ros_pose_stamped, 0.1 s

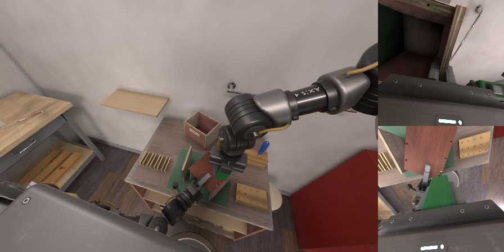R 386 -23 311, 1 0 -100, 1 -100 0, 42. L 417 24 161, 87 -49 0, 0 0 100, 11. Base. Camera 127 25 806, 66 21 -73, 30 -95 0
right_pose: {position: {x: 0.3864, y: -0.0233, z: 0.3110}, orientation: {x: -1.000, y: -0.007, z: -0.003, w: 0.001}}
right_gripper: {position: 0.0418}
left_pose: {position: {x: 0.4172, y: 0.0244, z: 0.1606}, orientation: {x: 0.609, y: 0.357, z: 0.359, w: 0.610}}
left_gripper: {position: 0.0108}
base: {forward: 0.0000, left: 0.0000, turn_left: 0.000}

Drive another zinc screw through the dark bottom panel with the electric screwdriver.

right_pose: {position: {x: 0.3872, y: -0.0298, z: 0.3230}, orientation: {x: -1.000, y: -0.007, z: -0.001, w: 0.003}}
right_gripper: {position: 0.0317}
left_pose: {position: {x: 0.4167, y: 0.0235, z: 0.1594}, orientation: {x: 0.608, y: 0.356, z: 0.360, w: 0.612}}
left_gripper: {position: 0.0000}
base: {forward: -0.0002, left: 0.0000, turn_left: 0.000}
